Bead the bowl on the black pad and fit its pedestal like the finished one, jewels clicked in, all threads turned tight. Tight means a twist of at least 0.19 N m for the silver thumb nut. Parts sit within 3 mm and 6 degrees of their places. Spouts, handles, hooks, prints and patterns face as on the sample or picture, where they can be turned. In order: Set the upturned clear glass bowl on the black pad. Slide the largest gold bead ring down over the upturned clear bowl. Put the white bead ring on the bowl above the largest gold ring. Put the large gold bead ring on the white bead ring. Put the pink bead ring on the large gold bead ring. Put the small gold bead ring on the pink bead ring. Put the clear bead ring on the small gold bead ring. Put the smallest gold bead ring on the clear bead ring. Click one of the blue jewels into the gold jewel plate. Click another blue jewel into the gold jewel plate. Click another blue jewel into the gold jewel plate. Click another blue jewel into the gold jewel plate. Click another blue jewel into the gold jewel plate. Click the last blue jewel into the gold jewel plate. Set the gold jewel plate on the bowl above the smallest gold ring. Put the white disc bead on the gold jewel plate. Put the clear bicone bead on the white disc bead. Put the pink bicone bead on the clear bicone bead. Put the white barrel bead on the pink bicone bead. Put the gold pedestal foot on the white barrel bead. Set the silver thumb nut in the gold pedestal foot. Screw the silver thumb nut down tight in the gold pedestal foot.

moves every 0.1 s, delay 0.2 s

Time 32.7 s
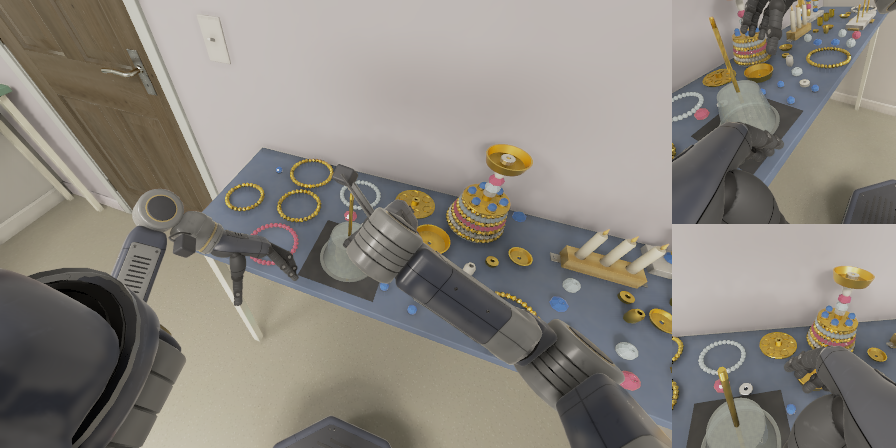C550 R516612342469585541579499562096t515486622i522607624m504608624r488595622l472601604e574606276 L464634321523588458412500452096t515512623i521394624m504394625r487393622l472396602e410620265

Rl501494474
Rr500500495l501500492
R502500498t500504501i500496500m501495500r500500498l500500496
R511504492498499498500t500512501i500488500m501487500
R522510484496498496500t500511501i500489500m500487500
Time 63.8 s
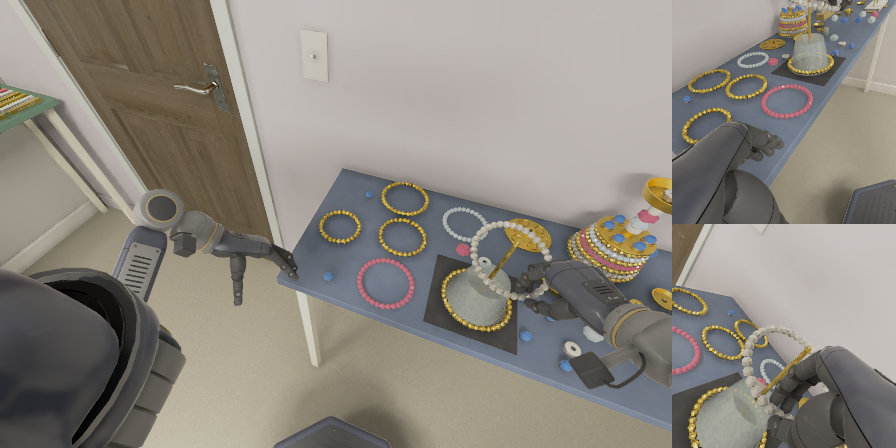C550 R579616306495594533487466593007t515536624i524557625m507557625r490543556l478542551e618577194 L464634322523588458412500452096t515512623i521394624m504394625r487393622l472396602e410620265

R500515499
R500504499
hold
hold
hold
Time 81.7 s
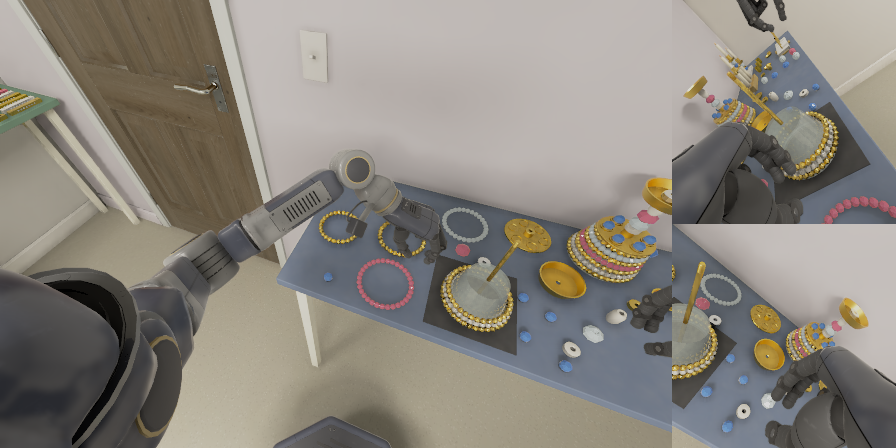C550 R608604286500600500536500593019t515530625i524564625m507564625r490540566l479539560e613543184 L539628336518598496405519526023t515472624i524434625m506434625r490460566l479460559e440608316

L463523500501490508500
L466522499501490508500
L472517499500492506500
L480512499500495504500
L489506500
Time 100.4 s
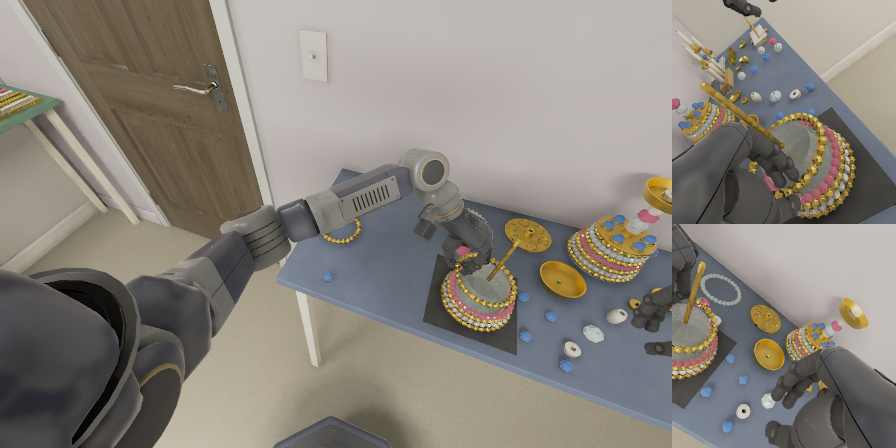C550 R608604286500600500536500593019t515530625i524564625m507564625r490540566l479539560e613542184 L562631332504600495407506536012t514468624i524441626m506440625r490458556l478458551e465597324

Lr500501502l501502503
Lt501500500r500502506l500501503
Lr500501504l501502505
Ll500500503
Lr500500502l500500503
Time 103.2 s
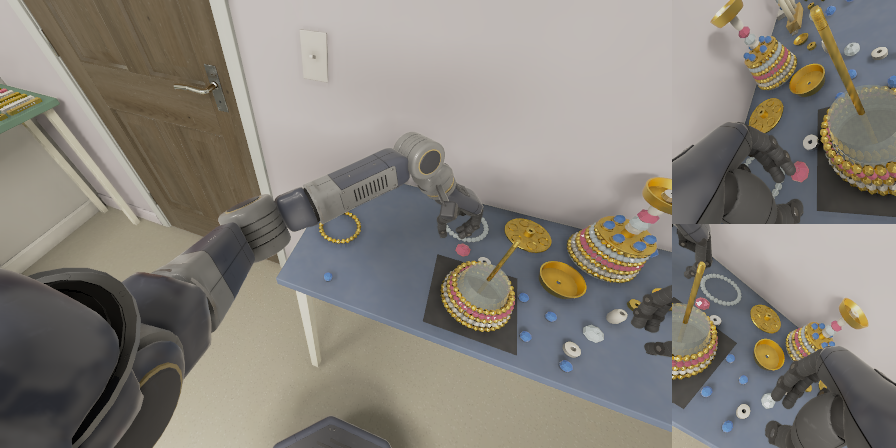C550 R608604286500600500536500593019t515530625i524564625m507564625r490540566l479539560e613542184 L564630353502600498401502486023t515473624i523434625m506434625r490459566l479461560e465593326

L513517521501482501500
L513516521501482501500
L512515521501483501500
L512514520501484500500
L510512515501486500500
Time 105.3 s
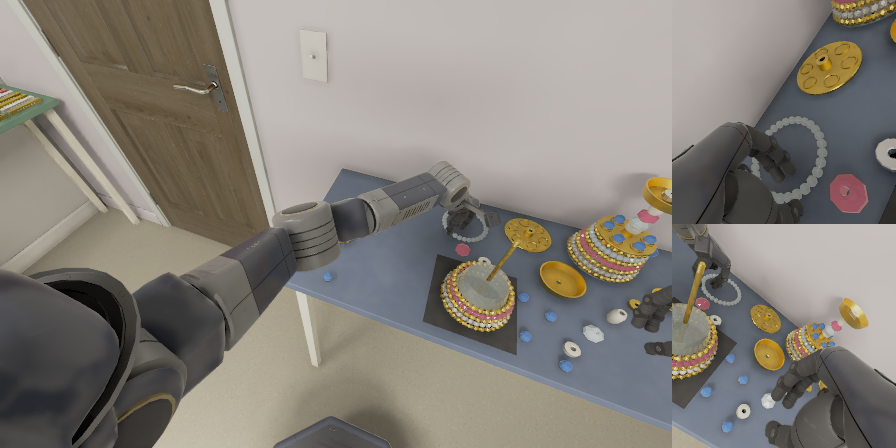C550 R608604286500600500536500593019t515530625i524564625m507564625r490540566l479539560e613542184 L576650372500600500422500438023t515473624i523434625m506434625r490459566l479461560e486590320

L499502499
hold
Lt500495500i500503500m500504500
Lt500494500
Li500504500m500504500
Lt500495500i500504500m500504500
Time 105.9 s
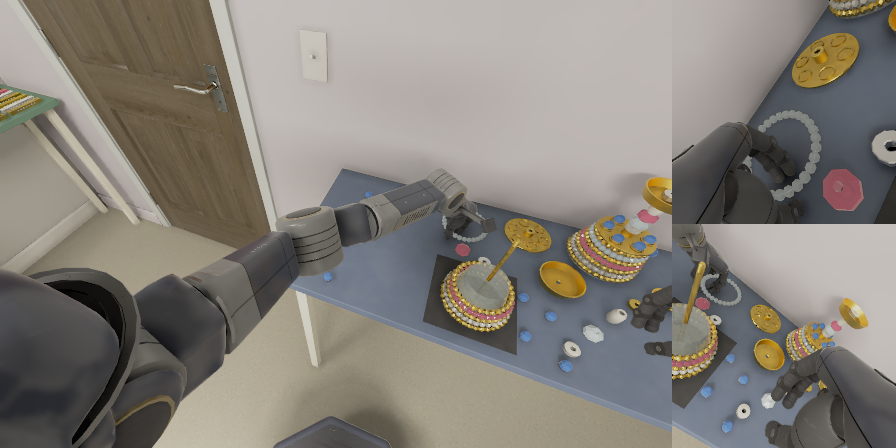C550 R608604286500600500536500593019t515530625i524564625m507564625r490540566l479539560e613542184 L577654372500600500422500438023t515473624i523435625m506434625r490459566l479461560e488591318

Lt500495500i500504500m500504500
Lt500495500i500504500m500504500
Lt500494499i500504500m500505500
Lt500499499i500502500m500499500
Lt501491497i500502499m500503498l500500499
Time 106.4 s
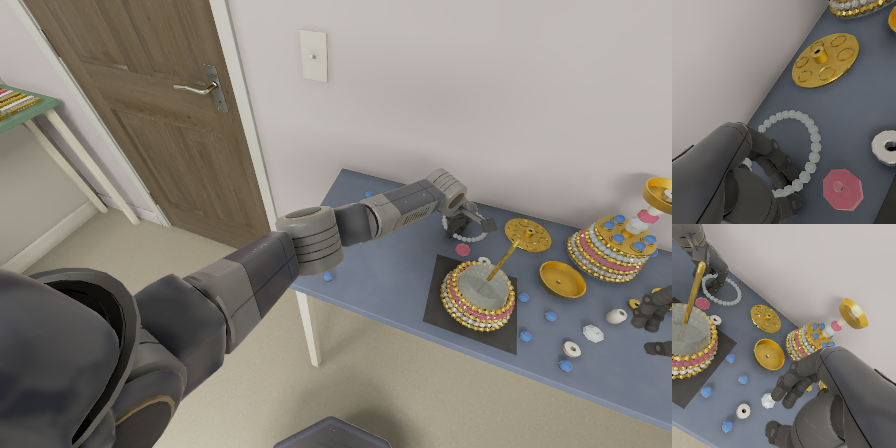C550 R608604286500600500536500593019t515530625i524564625m507564625r490540566l479539560e613542184 L577654372500600500422500438011t515466625i523441625m506441625r490459566l479461560e488591318

Lt502484495i499505498m499506497r500500497l500500497
Lt502479493i499507497m499509496l501500497
L499495499i498508497r500500497
L499488499r500500497l501499497e498493505
L499481500t502482493
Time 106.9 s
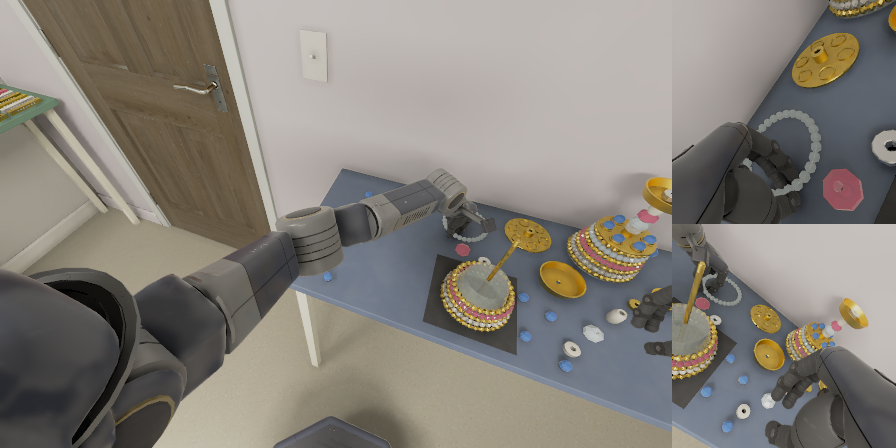C550 R608604286500600500536500593019t515530625i524564625m507564625r490540566l479539560e613542184 L577654372500600500422500438008t515464624i524442625m506441625r490459564l479461558e488591318

L498478499m500509496r500500497l500500498
L498479499r500500497l500500498
L498483499
L499490499r499499497l500499498
hold
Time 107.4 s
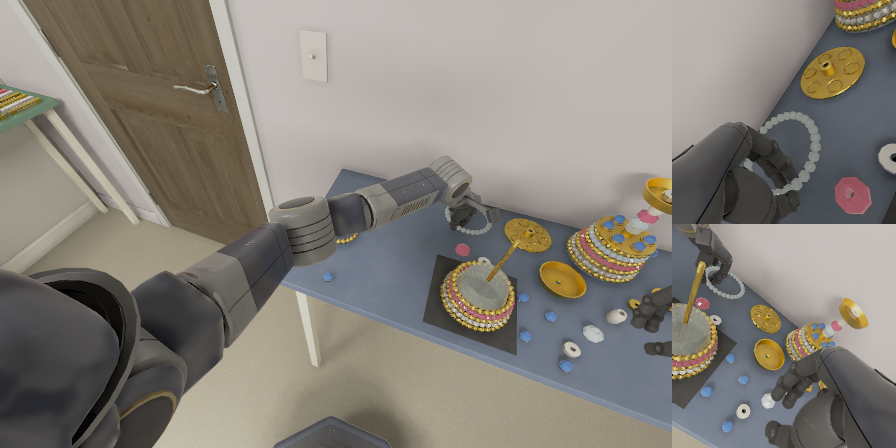C550 R608604286500600500536500593019t515530625i524564625m507564625r490540566l479539560e613542184 L576645372500600500422500438007t515463624i523441625m506441625r491460560l479461554e485588321

hold
Lr500499499l500499499
L498497498
L496487492500505500500
L494475485500510499500t501483494r500499499l500499499
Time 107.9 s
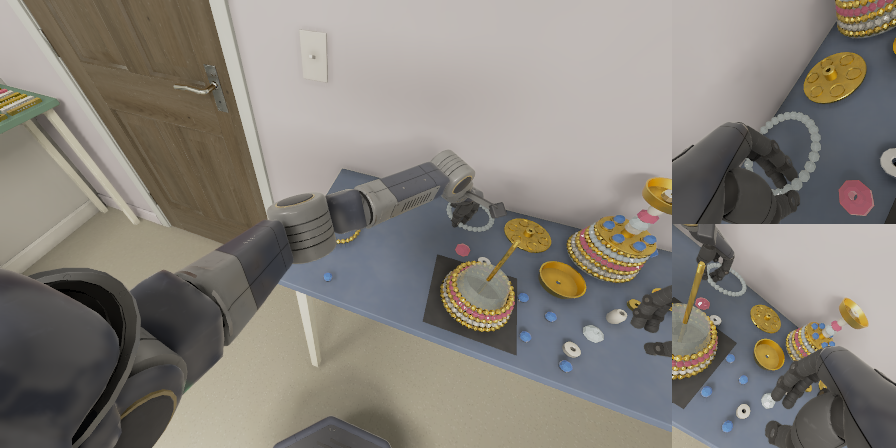C550 R608604286500600500536500593019t515530625i524564625m507564625r490540566l479539560e613542184 L576643372500600500422500438007t515463624i523441625m506441625r490458557l478459552e485588322

L492463478500514499500
L490457474500516499500
L491454473500517498500e483491510
L491454472500518499500
L490454472500518499500
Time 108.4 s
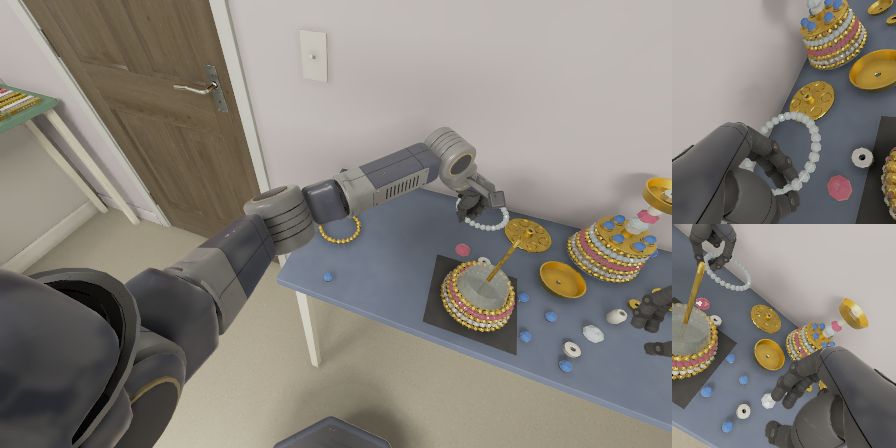C550 R608604286500600500536500593019t515530625i524564625m507564625r490540566l479539560e613542184 L573625362502600500410502457007t515464624i523441625m506441625r490457556l478458551e476587326

L491453473500518499500
L490455472500519499500
L490459471500519498500e497486505
L489464469500517499500e497488504
L488471466499516499500e497492503
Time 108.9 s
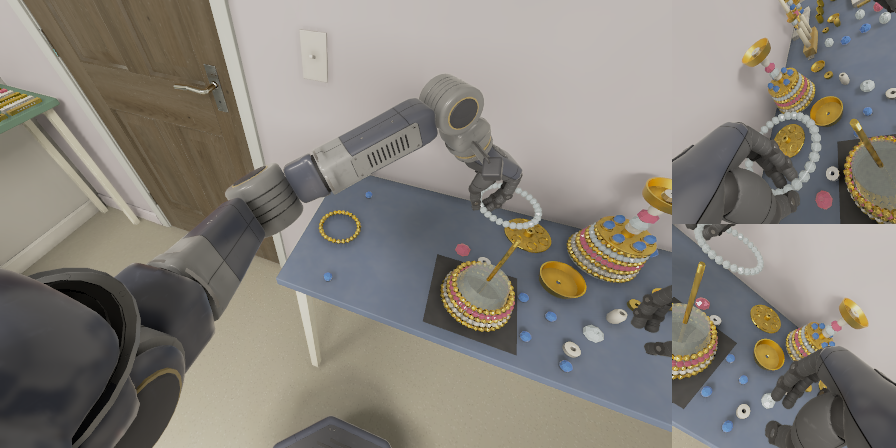C550 R608604286500600500536500593019t515530625i524564625m507564625r490540566l479539560e613543184 L568601347505600501401505491007t515464624i523441625m506441625r490457556l478458551e471581330

L487489464499515499500
L487508466500514499500
L491526478
L496538491499502500500
L499544498e491524492
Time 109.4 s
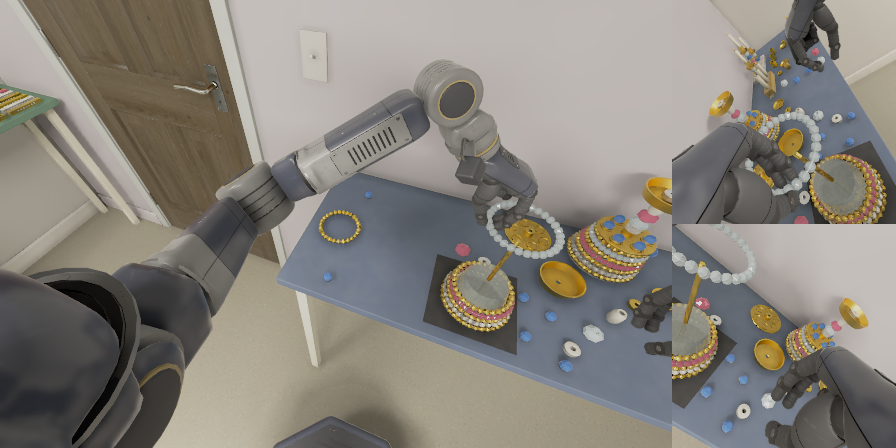C550 R608604286500600500536500593019t515530625i524564625m507564625r490540566l479539560e613542184 L563595329507600500402507519007t515464624i523441625m506441625r490457556l478458551e467581331

L499544499
L498544500
L498542499
L499535499
L499527499
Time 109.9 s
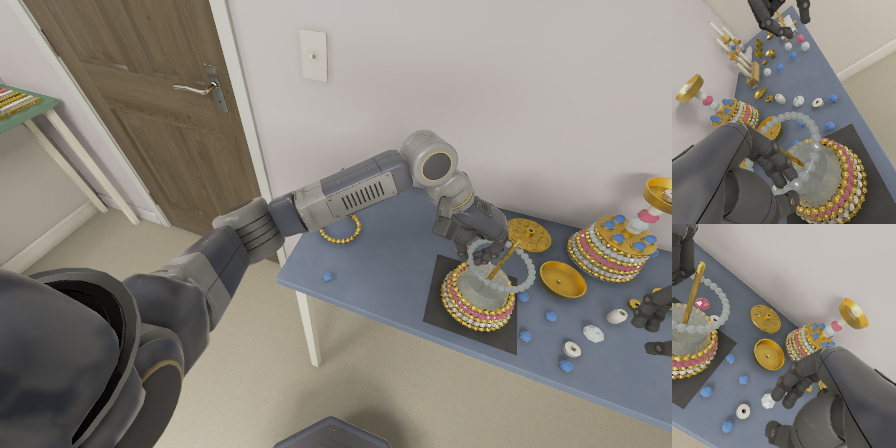C550 R608604286500600500536500593019t515530625i524564625m507564625r490540566l479539560e613542184 L562619328506600499402506519007t515463624i523441625m506441625r490457556l478458551e462595326

L499515500m499510495
hold
hold
hold
hold
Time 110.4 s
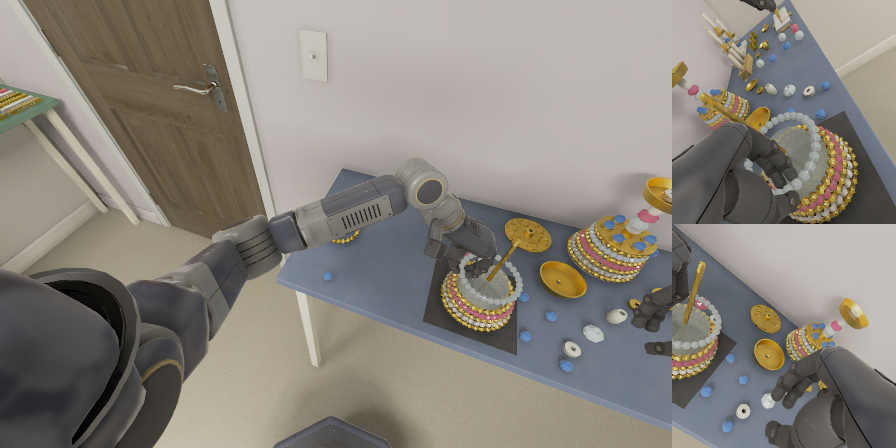C550 R608604286500600500536500593019t515530625i524564625m507564625r490540566l479539560e613542184 L562629328506600499402506519007t515464624i523441625m506441625r490457556l478458551e461601322

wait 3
L499499499500501500500
L498500499t501488496i500507498m500508497
Lt500496499i500502499m500503499
L498500500499500500500t500501500i500499500m500499500
L497499500t500502500i499498500m500498500
L497498500500500500500t500503500i499497500m500497500
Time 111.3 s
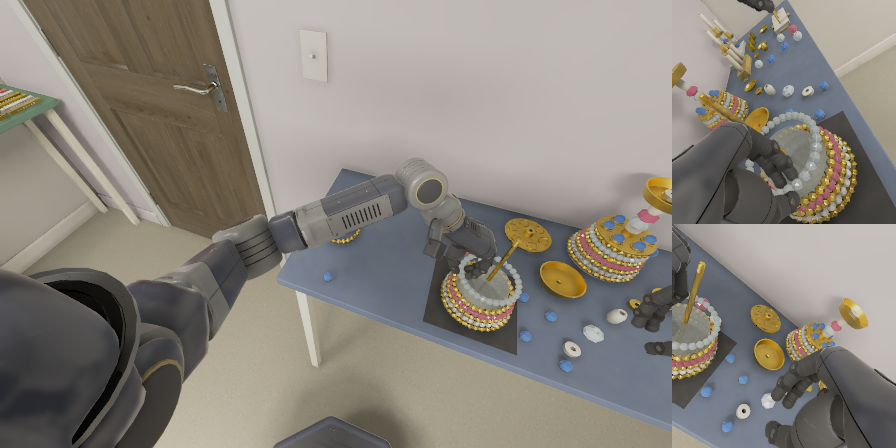C550 R608604286500600500536500593019t515530625i524564625m507564625r490540566l479539560e613542184 L562629328506600499402506520008t515464624i524441625m506441625r490457556l478458551e461601322

L498497500t500503500i500496500m500497500
Lt500504500i500498500r500501502l500501501
L498498499i501499500r500503503l501503503
Lr500502506l500501504
Li501499500r500501504l500501503
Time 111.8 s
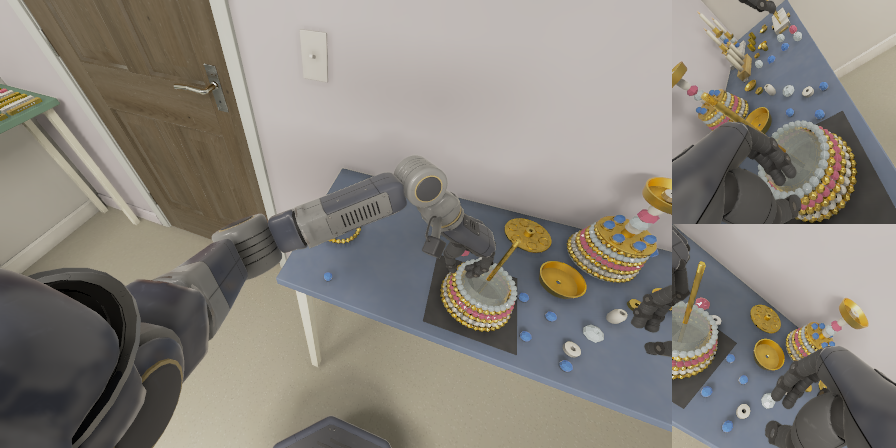C550 R608604286500600500536500593019t515530625i524564625m507564625r490540566l479539560e613542184 L562629328506600498402506520016t514468624i523437625m506437626r490458556l478458551e461601322

Lt501500500r500500503l501501506
Lr500500502
Lr500500502
L498498500r500500502e499496502
L491491501r500500502
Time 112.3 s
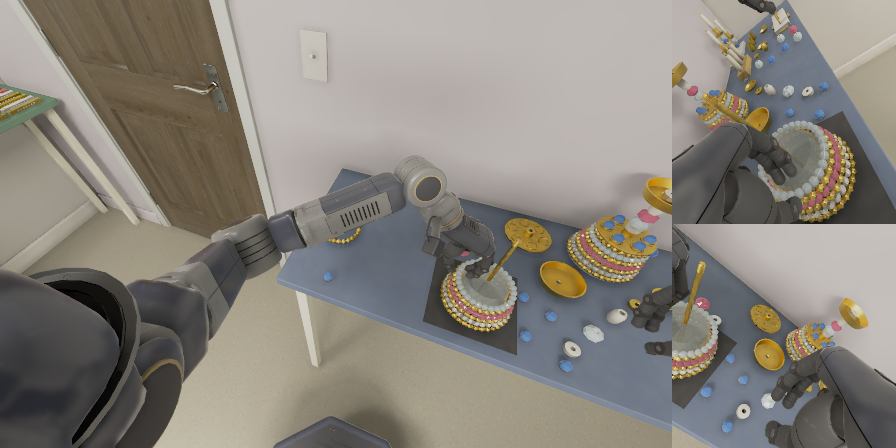C550 R608604286500600500536500593019t515530625i524564625m507564625r490540566l479539560e613542184 L561629328506600498402506520019t515470624i524436625m506436626r490460562l479461558e461601322

L482482502r500500502
L478474504r500500502
L477472506500499500500t500503500i500498500m500497500
L472485512500494501500
L466501519500488501500e472505496
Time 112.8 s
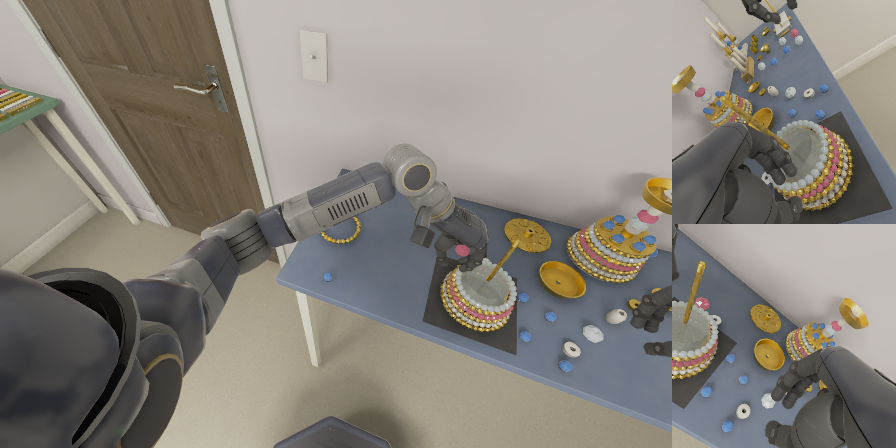C550 R608604286500600500536500593019t515530625i524564625m507564625r490540566l479539560e613543184 L555622329506600498402506520019t515470624i524436625m506436626r490460565l479461559e456599324

L463511523499485501500
L462516524499485501500
L462518524500485501500
L462518524500485502500
L462518524500485502500e476511484
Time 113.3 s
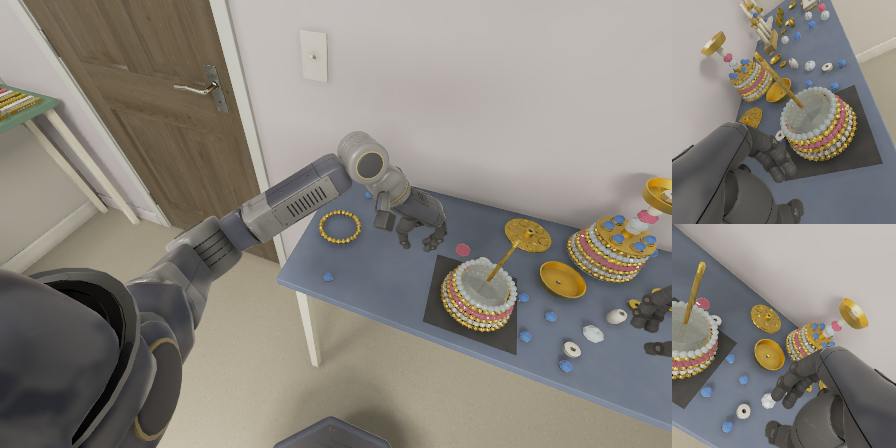C550 R608604286500600500536500593019t515530625i524564625m507564625r490540566l479539560e614543184 L538622340505600499400505499024t515473624i524434625m506433626r490460566l479461559e442603320

L462518524500485501500e478510483
L462517524500485501500e481510482
L462517524500485502500e484509483
L463518525500485502500e487508484
L463518525500485501500e489508484
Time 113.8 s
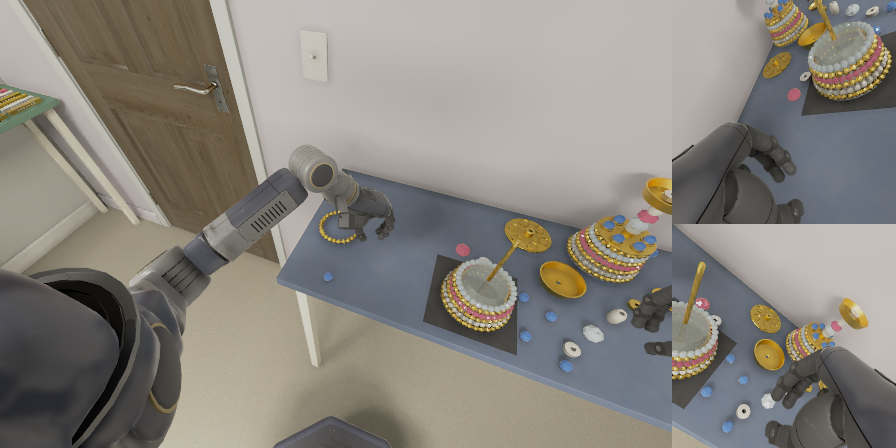C550 R608604286500600500536500593019t515530625i524564625m507564625r490540566l479539560e614543184 L517633354503600499405503470024t515473624i524434625m506433626r490460566l479461559e429610310

L464517523501485501500e490507485
L466516522501486502500
L472512517500489501500
L480509512500492500500
L490504506500495501500
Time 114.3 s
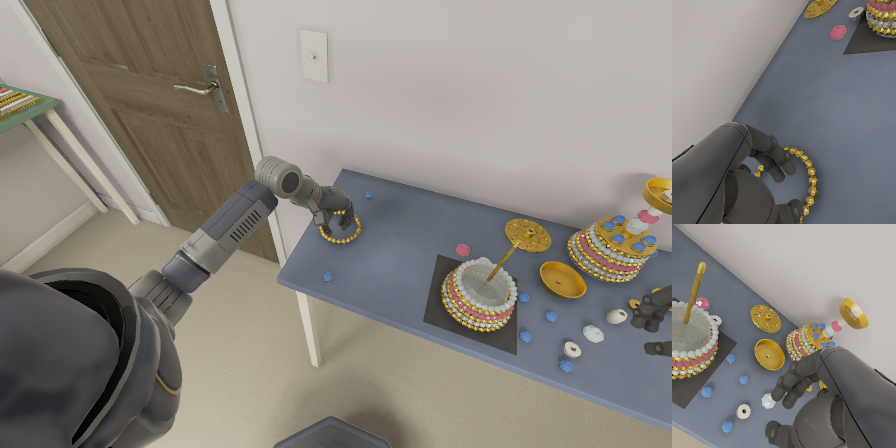C550 R608604286500600500536500593019t515530625i524564625m507564625r490540566l479539560e614543184 L497643368501600500417501444024t515473624i524434625m506433626r490460566l479461559e423614302

L497501501
hold
hold
hold
hold
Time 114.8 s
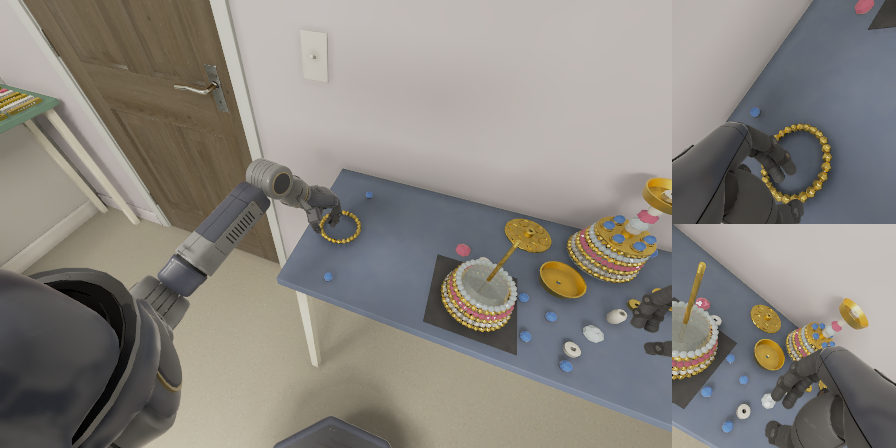C550 R608604286500600500536500593019t515530625i524564625m507564625r490540566l479539560e614543184 L491645371500600500422500437024t515473624i524434625m506433626r490460566l479461559e422615300

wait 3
L501508499
L501517498
L500520498
L499517499
L499510499
hold
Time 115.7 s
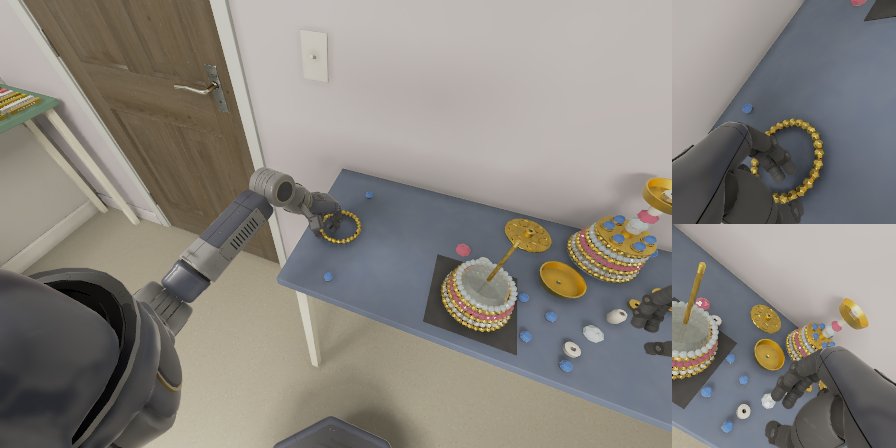C550 R608604286500600500536500593019t515530625i524564625m507564625r490540566l479539560e614543184 L492651371500600500422500437024t515473624i524434625m506433626r490460566l479461559e423617298

hold
Lt500495500i500504500m500505500
Lt500494500
Li500504500m500505500
Lt500495500i500505500m500505500
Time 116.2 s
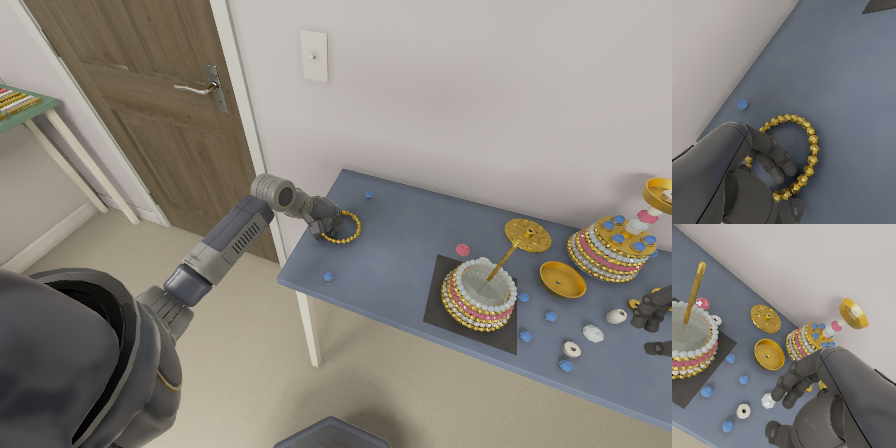C550 R608604286500600500536500593019t515530625i524564625m507564625r490540566l479539560e614543184 L492654371500600500422500437020t515471624i524436625m506436626r490460566l479461559e424618297

Lt500495500m500505500
Lt500495500i500505500m500506500
Lt500499500i500505500m500501500
Lt500494498i499502499m500502498
Lt501487496i498504498m500505497r500499498l500499498
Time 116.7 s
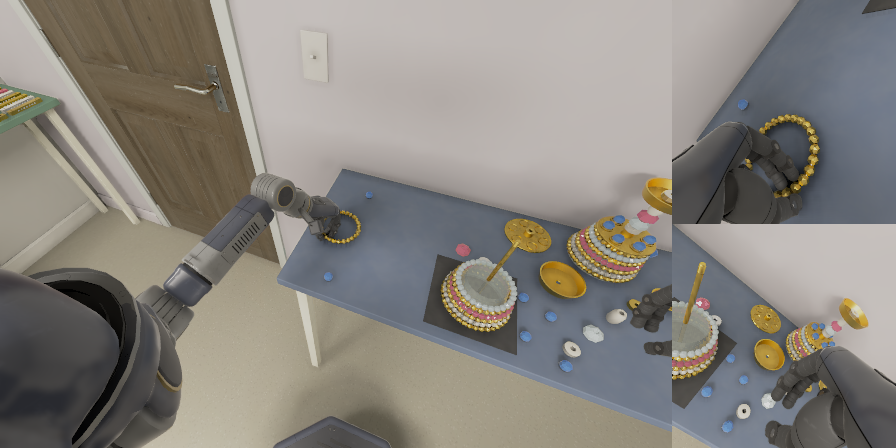C550 R608604286500600500536500593019t515530625i524564625m507564625r490540566l479539560e614543184 L492654371500600500422499437010t515467625i524442626m506442626r490460566l479461559e424618297

Lt502479493i498506497m499508496r500500497l500500497
L500500499t502479493i499508497m499509496
L500495499i499509497r500500497l501500498
L500489499t502481493r500500497l501499498
L499482500m500510496r500500497l501499498
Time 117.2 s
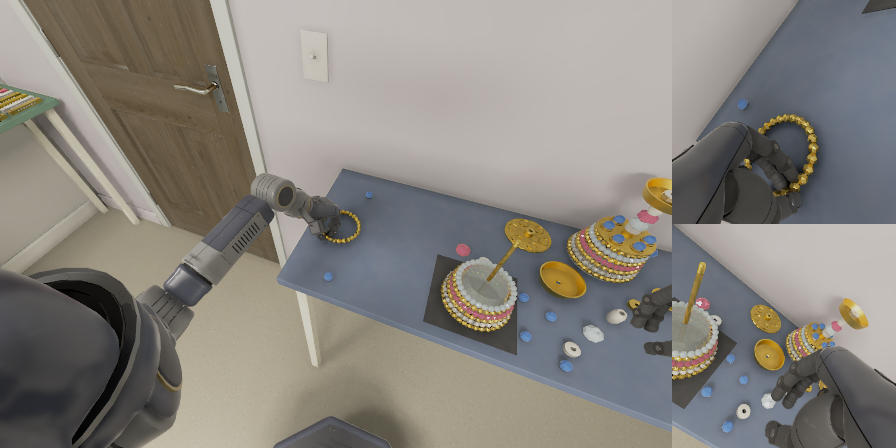C550 R608604286500600500536500593019t515530625i524564625m507564625r490540566l479539560e614543184 L492654371500600499422499437008t515465625i524442625m506442625r490460563l479461557e424618297

L499479500r500500497l500500498e495492508
L499480499e495492508
L499483499r500499497l500500498e497494506
L500490499e499497503
Le499498501
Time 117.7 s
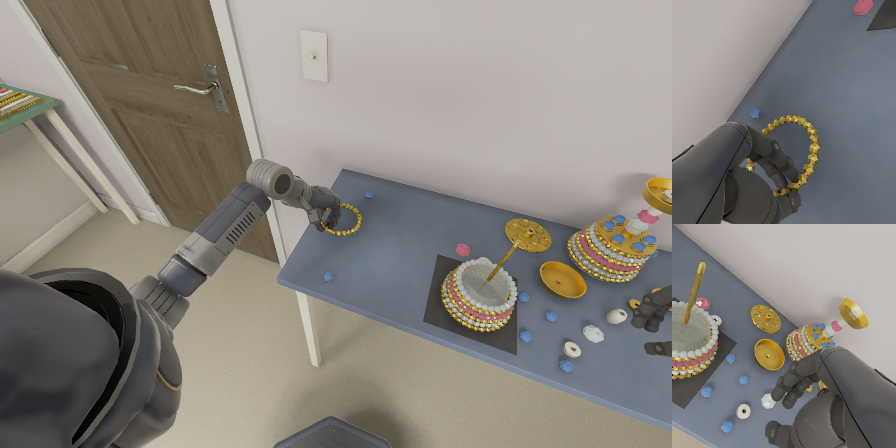C550 R608604286500600500536500593019t515530625i524564625m507564625r490540566l479539560e614543184 L492644371500600500422500437007t515465624i524442625m507442626r491460559l479460554e422615300

Lr499499499l500499499
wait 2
Lr500499499l500499499
L504495497501502499500
L512486492501506499500
L520477487500510500500
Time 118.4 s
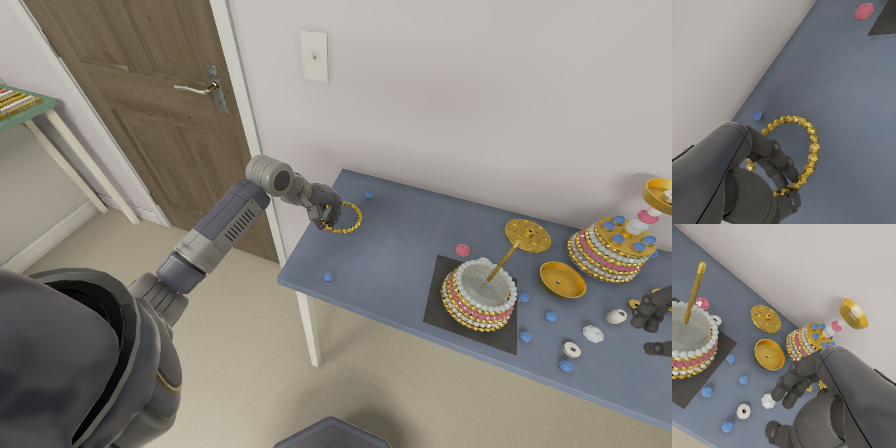C550 R608604286500600500536500593019t515530625i524564625m507564625r490540566l479539560e614543184 L492643371500600500422500437007t515465624i524442625m507442626r490458557l478459552e422614301

L527471484500513500500
L531467482500514499500
L532466481500514499500
L532466481500514499500e512481525
L531467481500515499500e514479525
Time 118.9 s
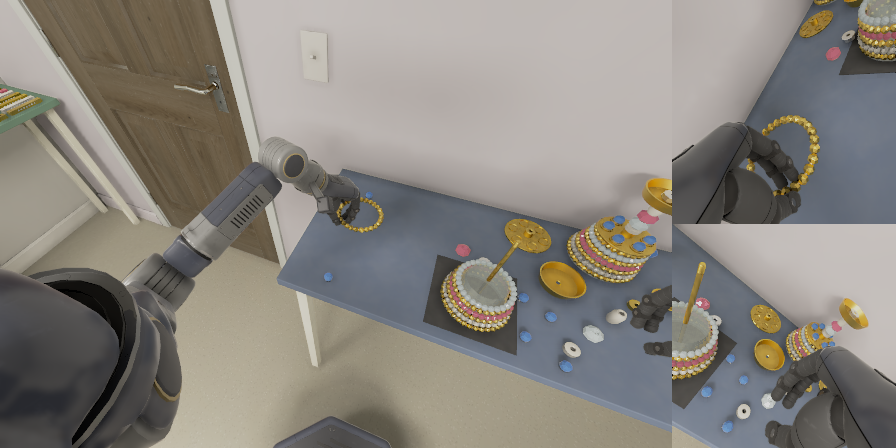C550 R608604286500600500536500593019t515530625i524564625m507564625r490540566l479539560e614543184 L504630364501600500411501454007t515465624i524442625m507442626r490458556l478458551e425609309

L531467482500515498500e517479523
L531466482501514498500
L532466481501514499500
L532466481500514499500
L532468481500515499500
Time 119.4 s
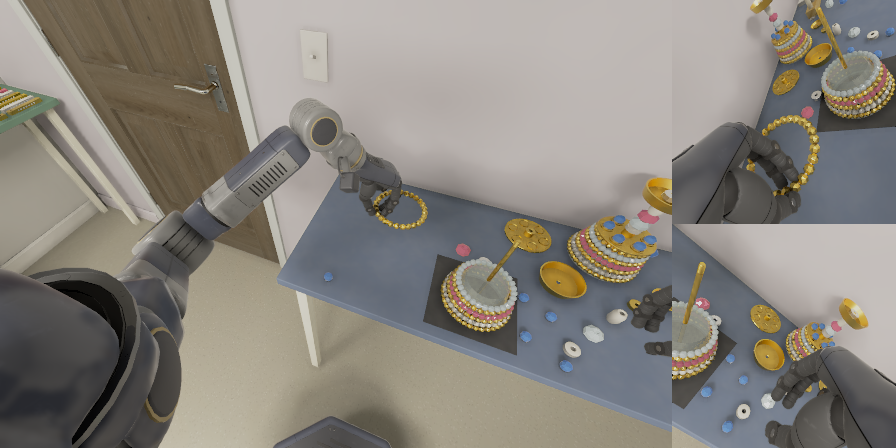C550 R608604286500600500536500593019t515530625i524564625m507564625r490540566l479539560e614543184 L522611354503600501402503480007t515465624i524442625m507442626r490458556l478458551e433597322

L533470480500516499500
L535473479500515499500e533477512
L537477478500515499500e534478509
L539484476500515499500e536484504
L540491475500514498500e538489500
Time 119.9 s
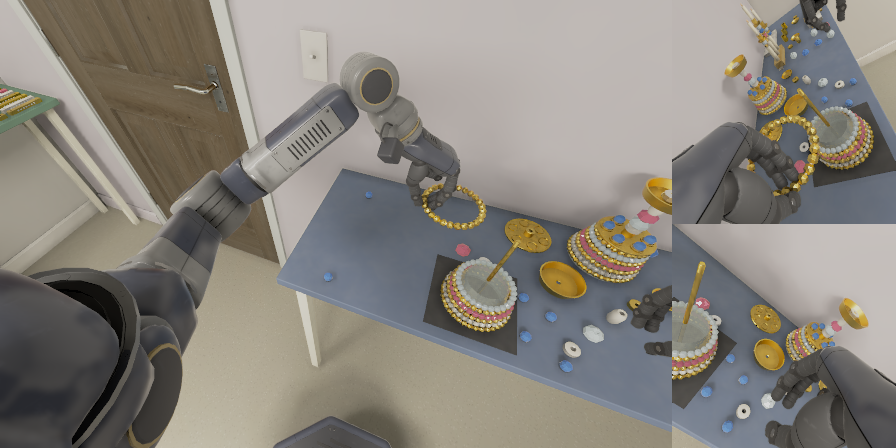C550 R608604286500600500536500593019t515530625i524564625m507564625r490540566l479539560e614543184 L541594343504600500401504509007t515465624i524442625m507442626r490458556l478458551e451584331

L537503477501512498500e533495497
L529516482501510499500e525502495
L518527489500507499500e513511494
L506536495t502482494m498511495r500499500
L499540499
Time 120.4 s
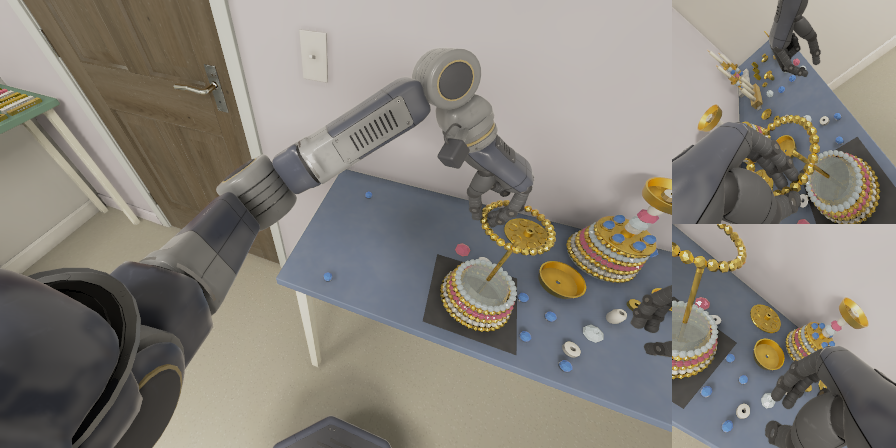C550 R608604286500600500536500593019t515530625i524564625m507564625r490540566l479539560e613543184 L562593331505600500406505534007t515465624i524442625m507442626r490458556l478458551e469579331

L498541499
L498541499
L499540500
L499536500e495515493
L498529499
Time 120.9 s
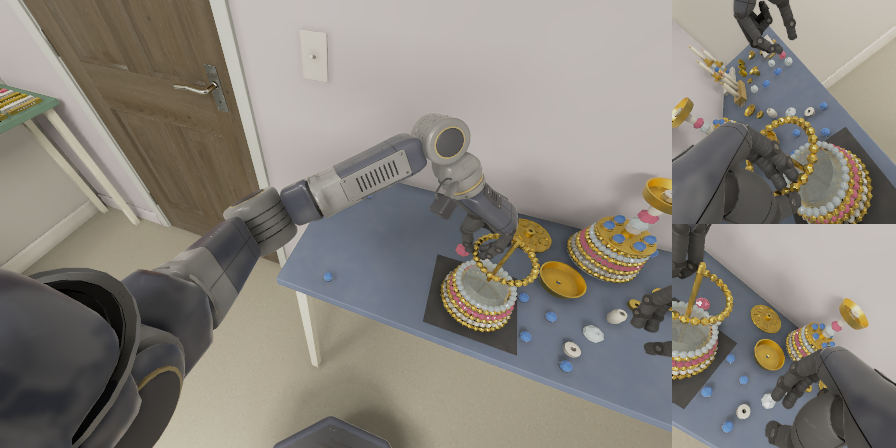C550 R608604286500600500536500593019t515530625i524564625m507564625r490540566l479539560e613542184 L564615329506600499407506537008t515465625i524442625m506443626r490457556l478458551e468592326

L498519499
hold
hold
hold
hold
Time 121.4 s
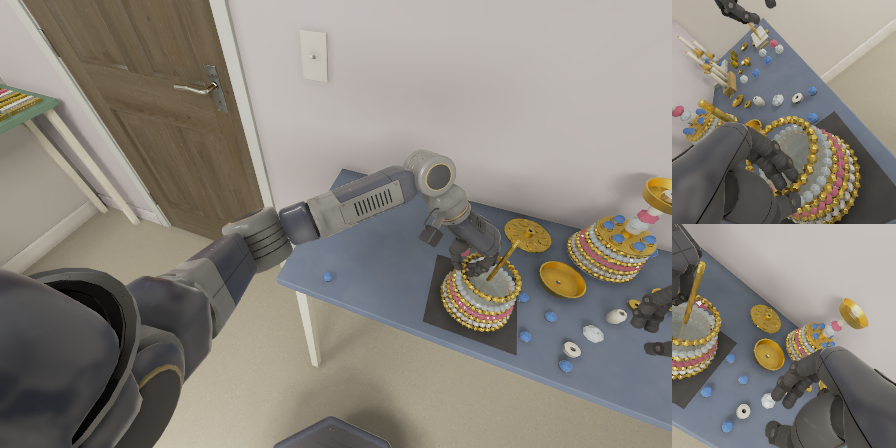C550 R608604286500600500536500593019t515530625i524564625m507564625r490540566l479539560e613543184 L564629330506600499407506536008t515465625i524442625m506443626r490457556l478458551e466598323

hold
L498499500
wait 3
L498501498500500501500
L498503498t501486495i499507497m500507496
L498502498t500495499i500502499m500503499
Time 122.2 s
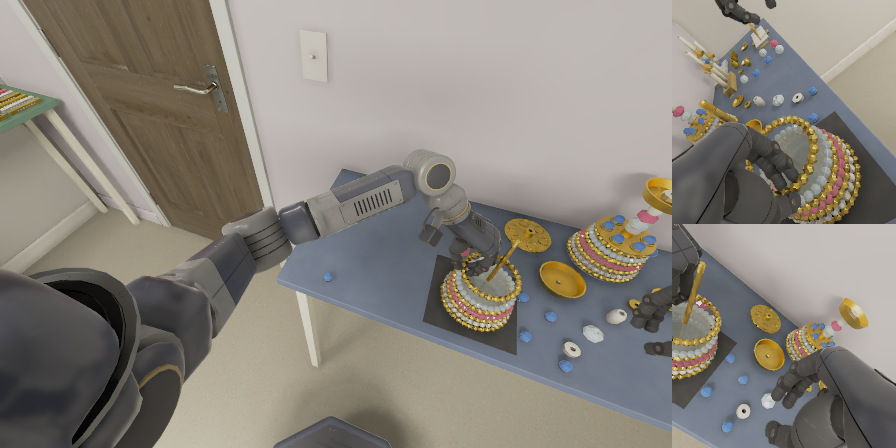C550 R608604286500600500536500593019t515530625i524564625m507564625r490540566l479539560e613543184 L564629330506600499407506536008t515465625i524442625m506443626r490457556l478458551e466598323

Lt500501500i500499500m500499500
L498499500t500502500i500498500m500498500
L497498500t500503500i500497500m500497500
L497497500t500504500i500496500m500496500
Li500496500m500495500r500502503l500501504
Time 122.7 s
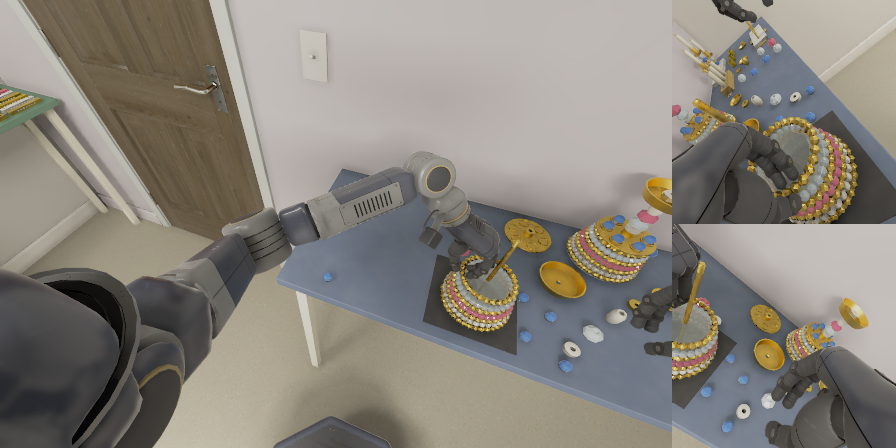C550 R608604286500600500536500593019t515530625i524564625m507564625r490540566l479539560e613543184 L564630329505600499407505536011t515467625i524440625m506441626r490457556l478458551e466598323

L498498500i500498500m500497499r500503504l500501503
Lt500500499r500502506l501502506
Ll500501503
Ll500500503
Lr500500502l500500502
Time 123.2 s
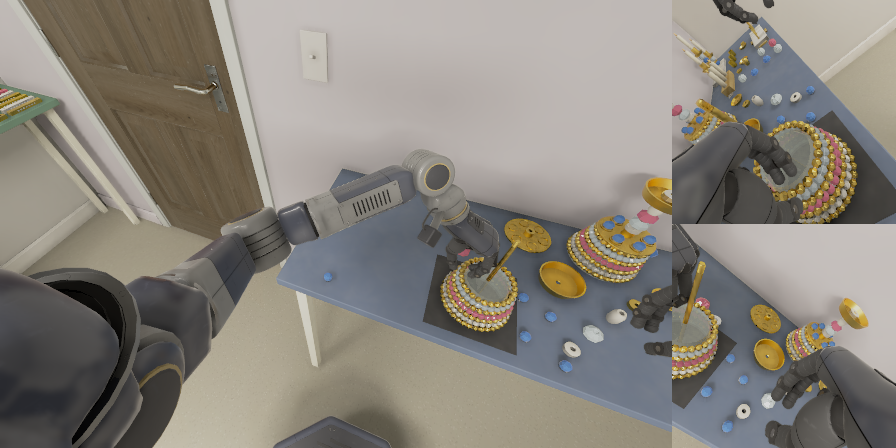C550 R608604286500600500536500593019t515530625i524564625m507564625r490540566l479539560e613543184 L563629329505600499407505536020t515471625i524436625m506436625r490460560l478460555e465598323

Lr500500502
Lr500500502
Rt500496501i500506502m499497498 Lr500500502l501500501
Rt500483502i498520503m499485486
Rt500469501i496532501m499479468
Rt500465498i493533497m500486460
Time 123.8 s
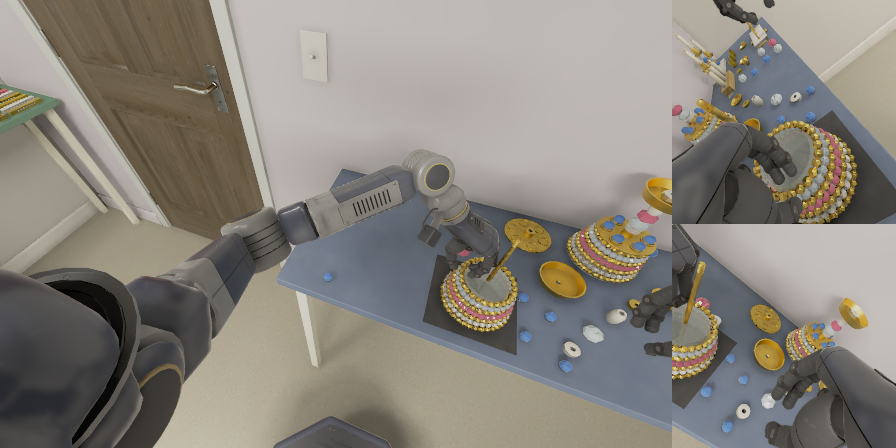C550 R608604286500600500536500593022t515528625i524567626m506562624r490540566l479539560e613543184 L563629329505600499407505536019t515470624i524436625m506436625r490460565l479461559e465598323

Rt500474496i494522496m500497467
Ri495510497m501500482
Ri498503499m501499492
hold
R499501501t501503501i500496501m500500498 L498498500
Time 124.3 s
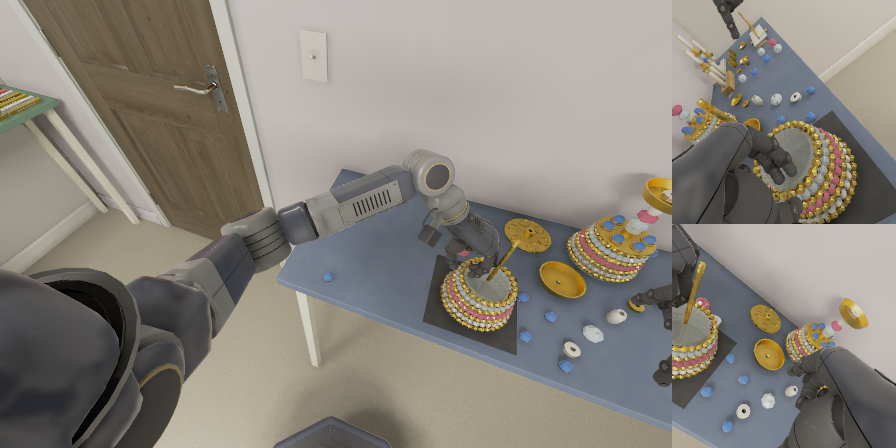C550 R608604286500600500536500593070t515489623i516604624m506544577r490540566l479539560e613543184 L563629329505600499407505536019t515470624i524436625m506436625r490460566l479460559e465598323

R498509509t501511501i500488501 L491491503
R497518518t500511501i499488501 L483482505
R496526526t500512500i500488500 L479473506499500500500
R495532532t500511500i500488500 L477468506499499500500
R495534534t500512500i500488500 L472472503498494498500e477496504
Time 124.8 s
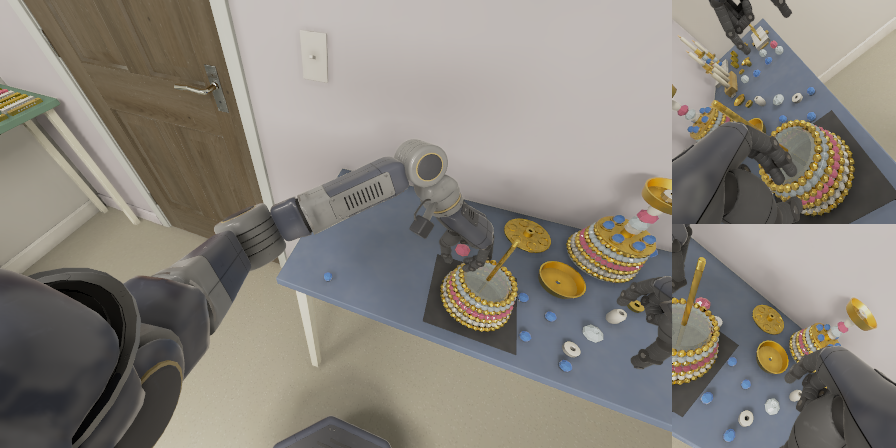C550 R607610292500600500536500593054t515499624i515593625m506544574r490540566l479539560e617545190 L559624331505600499407505536019t515470624i524436625m506436625r490460566l479460559e463597324

R496534534t500513500i500488500 L467479499496489496500
R495534534t500511500i500488500e509526543 L462484497495486495500
R495534534t500510500i500490500e504527542 L460486497494485495500
R495533534t500509500i500495500e501527539 L459488496494484495500
R496532531t500499500i500498500e498524536 L460488496494484495500
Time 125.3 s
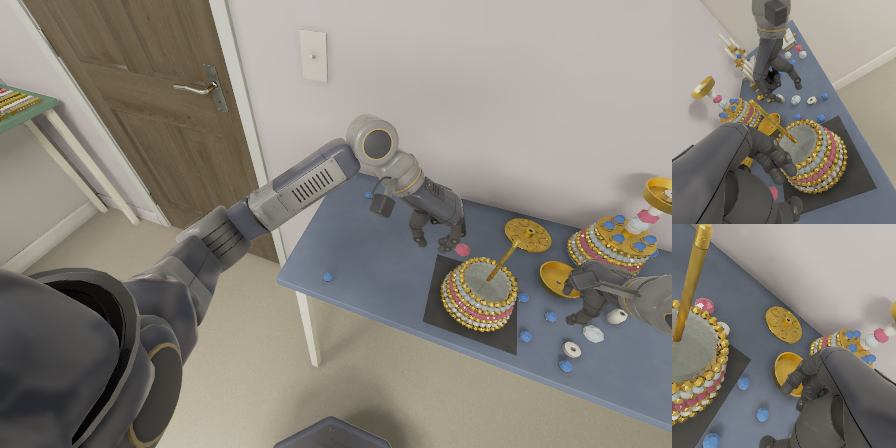C550 R606629311500600499536501593027t515516625i515574625m506544574r490540566l479539560e625559212 L542611332512599494403513519019t515470624i524436625m506436625r490460566l479460559e448599324

R497526525t501505499i501491498m500500499r500500499l500501498 L460488496494485495500
R498517518t500500499i500499500m500500501r500501500l500501500 L460487497494485495500
R499508508t500508499i500494499m500500499r500500499l500500499 L460488496494485495500
Rt499502501i499503501m500500501r500500501l500500501 L459488495495485495500
Rt500504500i500496500m500500499r499500500 L459488495495485495500
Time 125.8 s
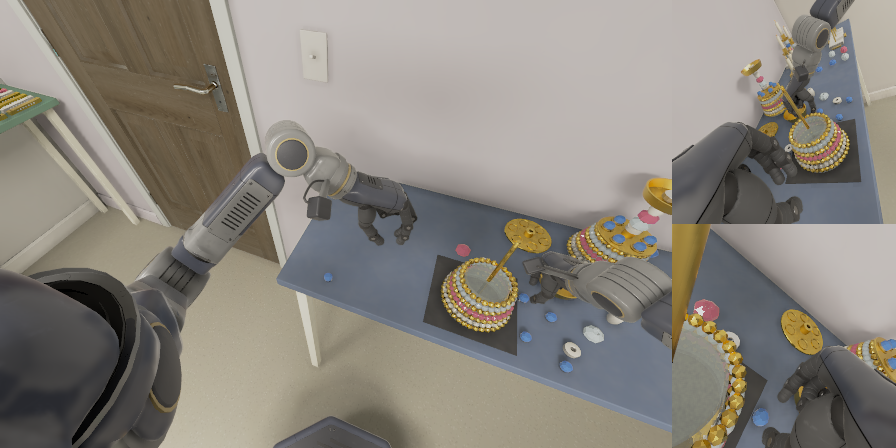C550 R604644325500600500536500593018t516523624i516567625m506543574r490540566l479540559e625571229 L520604330525596489404524486019t515470624i524436625m506436625r490460566l479460559e430610310

Rt500499501i500503501m500500501r500500501 L460488496494485495500e483511472
Rt500499500i500502500 L460488497494485495500
L460488497494485495500
L460488496494485495500
L460488495494485495500
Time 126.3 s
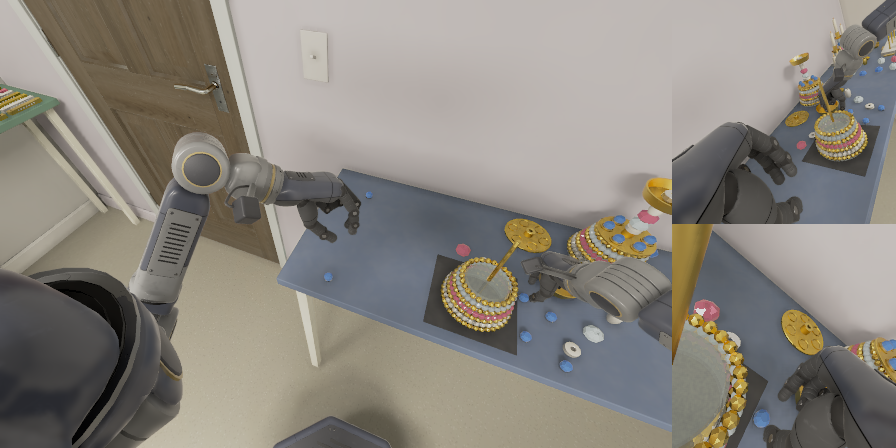C550 R605644325500600500536500593016t515525624i516568625m506543574r490540566l479539560e625571230 L498597328539591489416530456019t515470624i524436625m506436625r490460566l479460559e420618293

L460488495494485495500
L461488495494485495500
L462488496494485495500e492500483
L463489496495486496500e491499485
L470491497496489497500e493499489
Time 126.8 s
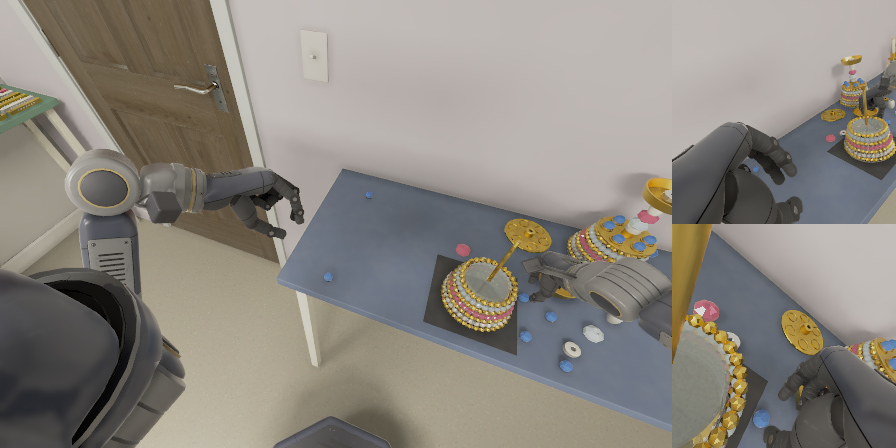C550 R605644325500600500536500593017t515525624i515569625m506543574r490540566l479539560e625571230 L477590326551586493437532430019t515470624i524436625m506436625r490460566l479460559e417622280

L479494497497492497500e495499493
L489497498498496498500e497499497
Le499499501
L500499500
hold
